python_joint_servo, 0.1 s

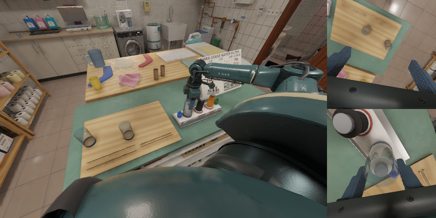R joints 61 80 -71 104 -96 82 145, 396 -430 131, 0 1 -100, -85 53 1, 57. L joints 149 3 -119 57 151 -107 47, 416 28 569, 0 0 -100, 0 100 0, 110. Torso joints 495. Base. Head -34 46. Camera 96 -46 564, 57 -39 -72, -57 -82 0
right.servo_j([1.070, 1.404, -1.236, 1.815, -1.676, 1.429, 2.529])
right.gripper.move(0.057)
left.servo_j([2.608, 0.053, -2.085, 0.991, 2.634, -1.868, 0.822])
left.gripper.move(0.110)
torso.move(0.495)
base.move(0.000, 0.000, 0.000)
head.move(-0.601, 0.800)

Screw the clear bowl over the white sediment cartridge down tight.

right.servo_j([1.071, 1.408, -1.232, 1.816, -1.669, 1.424, 2.543])
right.gripper.move(0.068)
left.servo_j([2.608, 0.054, -2.085, 0.993, 2.634, -1.868, 0.822])
head.move(-0.598, 0.797)
